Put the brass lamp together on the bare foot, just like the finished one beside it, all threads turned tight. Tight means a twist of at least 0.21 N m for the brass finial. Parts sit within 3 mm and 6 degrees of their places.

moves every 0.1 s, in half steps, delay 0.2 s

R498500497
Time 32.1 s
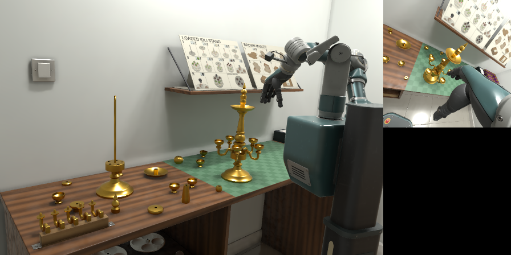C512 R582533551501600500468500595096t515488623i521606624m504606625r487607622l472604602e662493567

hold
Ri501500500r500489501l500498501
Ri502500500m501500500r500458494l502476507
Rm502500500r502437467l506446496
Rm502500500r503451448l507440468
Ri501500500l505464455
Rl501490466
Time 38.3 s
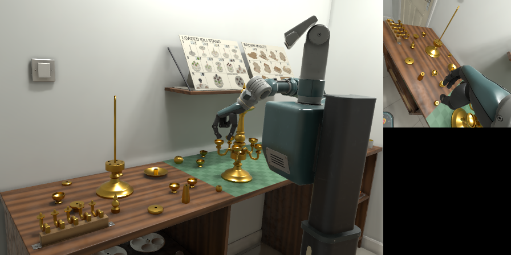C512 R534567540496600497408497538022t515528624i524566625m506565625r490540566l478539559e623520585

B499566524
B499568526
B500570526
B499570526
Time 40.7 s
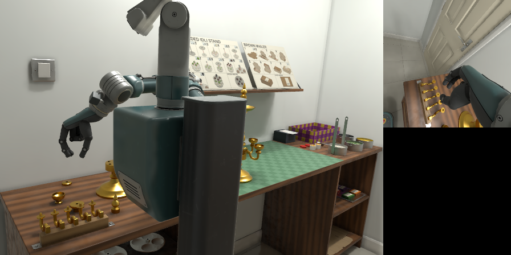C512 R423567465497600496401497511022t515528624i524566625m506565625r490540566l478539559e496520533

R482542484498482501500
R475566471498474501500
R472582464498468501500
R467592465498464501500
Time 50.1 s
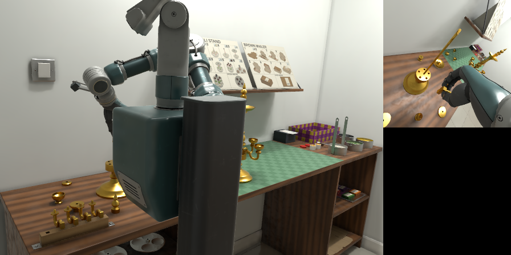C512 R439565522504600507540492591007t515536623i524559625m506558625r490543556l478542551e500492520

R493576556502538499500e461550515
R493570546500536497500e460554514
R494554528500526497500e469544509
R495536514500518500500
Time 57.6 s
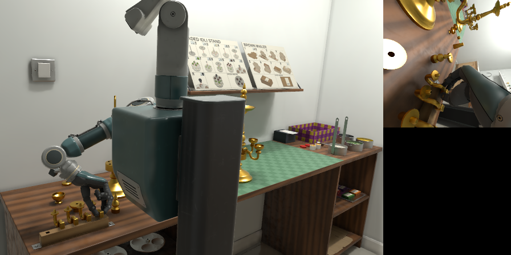C512 R435619481535587465576496565010t515532625i524556626m506558626r490540566l479539559e464545517

Rt502521494i498495497m500494497r500500497l500500498
hold
R502496499t502517494i498493497m499493497r500500497l501500497
R502488499r500500497e496486498
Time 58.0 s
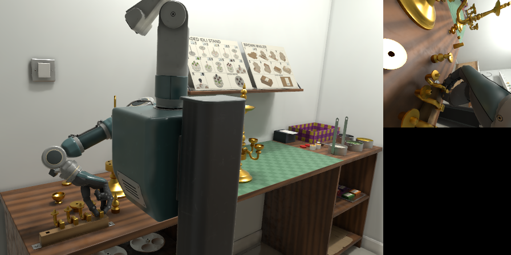C512 R435619481535587465576496565007t515535625i524555626m506558625r490540564l479539558e464545517

R502476499r500500497l501501498e498472497
R502464499t502518494i498491497m500491496r500500497l500500498e499466498
R502456499t502519493i498490496r500500497l500500498e503462500
R502460499m500490495l500500498e502466499
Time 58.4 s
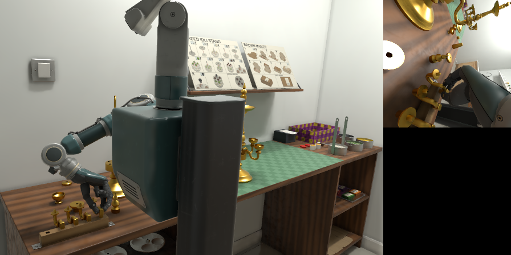C512 R435616481535587465576496565007t515535624i524556626m506558625r490540561l479539555e463542517

R502472499t502522492i498488495m499489495r500501498l500501498
R500484497
R499492498i497489496l500501499
Rr499501499l500501499
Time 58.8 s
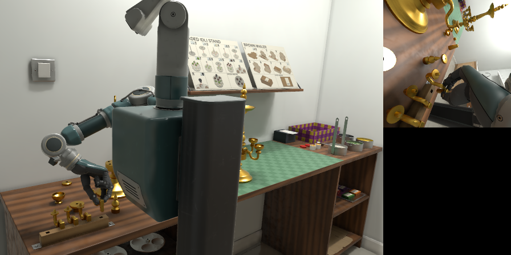C512 R436609481535587465576496565006t515535625i524555626m506557625r491540558l479540552e464535517

hold
hold
R495484514501494502500i498489495m500491496r500502499l500501499e499476496
R486468534501486502500e501452492
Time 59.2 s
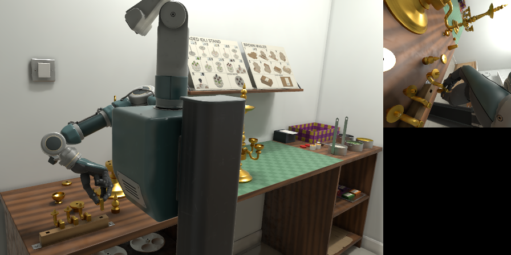C512 R435609481535587465576496565006t516535625i524555626m505557625r490541557l478541551e464535517

R473458562500480503500e502454493
R462460581499476506500
R456462593499474506500
R454462594501472504500
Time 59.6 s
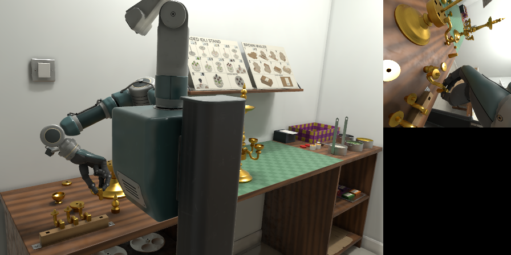C512 R431602491537587468568497573006t516535625i524555625m506557625r490543556l478542551e464528516

R456464596501472504500
R458464596499472506500t501522492
R465466601499472506500
R472468603499472506500
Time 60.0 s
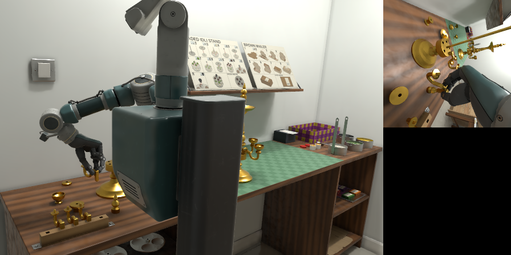C512 R422595512540588475553500585006t516535625i524555625m506557625r490543556l478542551e466524516

R481474606499472506500
R493478607500472503500
R504488606500474503500
R513496597499476506500e530496522
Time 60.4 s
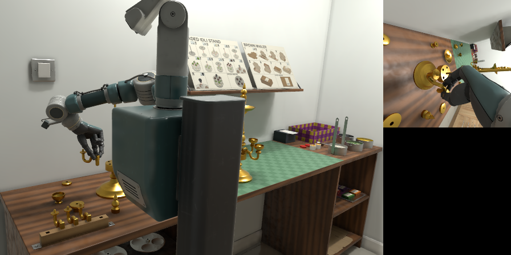C512 R417589534542589481535503594006t516535625i524555625m506557625r490543556l478542551e468522518

R517506570499480506500
R514510540500486503500
R508512514
R502508503
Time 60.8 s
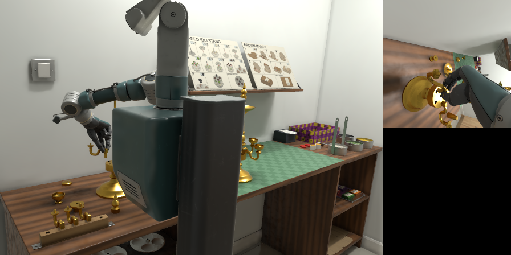C512 R420589552543589487520505598006t516535625i524555625m506557625r490543556l478542551e474522522

Rt500521492
hold
hold
hold
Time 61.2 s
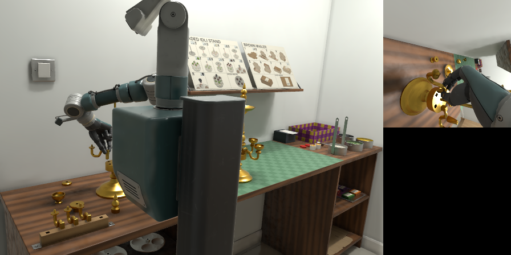C512 R420590554543589487518505598006t515535625i524555625m506557625r490543556l478542551e475523523

R505498486500498500500
R510500480497498500500
R508500481497498500500
R504500489
R503502495
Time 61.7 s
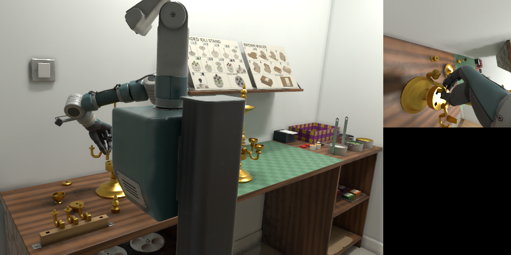C512 R421590552543589487517506598006t515535625i524555625m506557625r490543556l478542551e476522524

R505506496
R506506498
R506506498
R502506499
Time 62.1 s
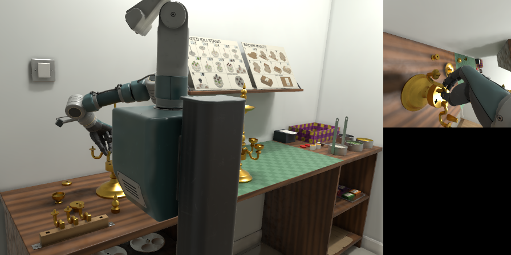C512 R422591551544589487517506598006t515535625i524555625m506557625r490543556l478542551e477522524

R498506497
hold
hold
hold
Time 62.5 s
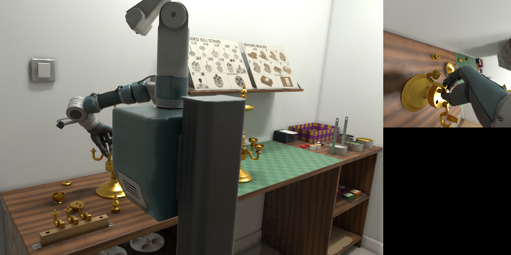C512 R423593551544589486517507598006t515535625i524555625m506557625r490543556l478542551e477523525

hold
hold
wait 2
R499504496
R499512496
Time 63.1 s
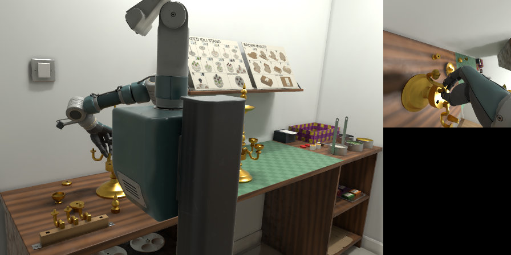C512 R423593551544589487517507598006t515535625i524555625m506557625r490543556l478542551e477523525

R499518496
R500516497
R500508497
hold
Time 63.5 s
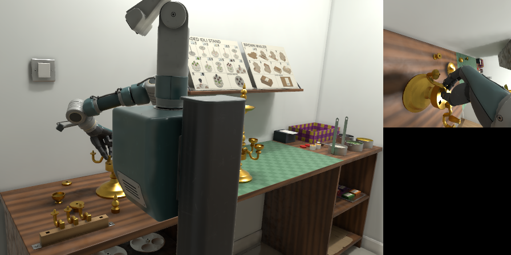C512 R423596551544589487517506598006t515535625i524555625m506557625r490543556l478542551e477524525

hold
R499498496500500500500t499516494i498492497m500492497
R499496496t500506498i499497499m500497499
R499492496t500499500i500501500m500501500
R498486497t500499500i500501500
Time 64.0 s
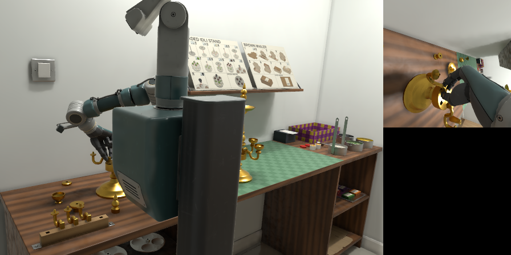C512 R423597551544589486517507598006t515535625i524555625m506557625r490543556l478542551e477525525

R490468500t500499500i500501500m500502500e490488490
R482452499t500498500i500501500m500502500e485482484
R479454489500504500500t500495499i500506499m500506500r500499501l500499501e477486480
R478468472502510499500i500507499r500499502
